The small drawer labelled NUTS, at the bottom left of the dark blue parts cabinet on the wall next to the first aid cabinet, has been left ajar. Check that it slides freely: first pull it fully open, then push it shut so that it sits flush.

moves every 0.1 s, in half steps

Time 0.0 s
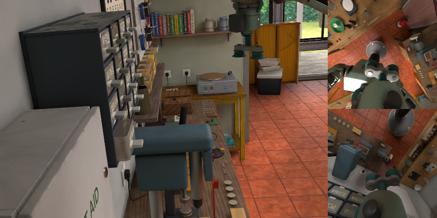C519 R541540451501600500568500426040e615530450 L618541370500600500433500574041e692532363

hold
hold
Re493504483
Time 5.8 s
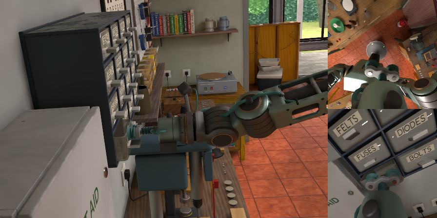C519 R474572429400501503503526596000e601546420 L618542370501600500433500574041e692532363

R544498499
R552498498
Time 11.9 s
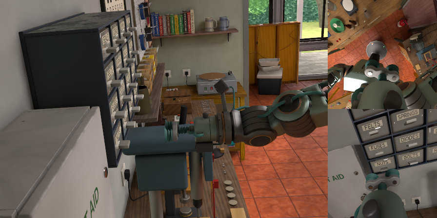C519 R492572427400501503503500600040e617543411 L618541370500600500433500574041e692532363

hold
hold
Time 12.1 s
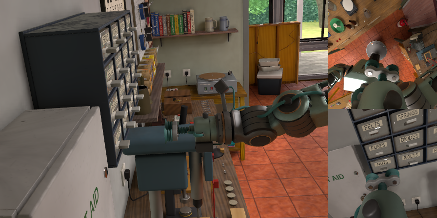C519 R492572427400501503503500600040e617543411 L618541370500600500433500574041e692532363

hold
hold
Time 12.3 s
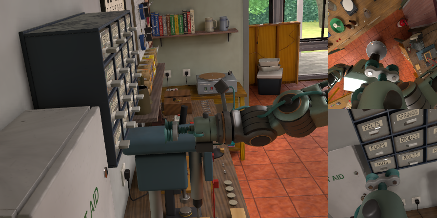C519 R492572427400501503503500600040e617543411 L618541370500600500433500574041e692532363

done
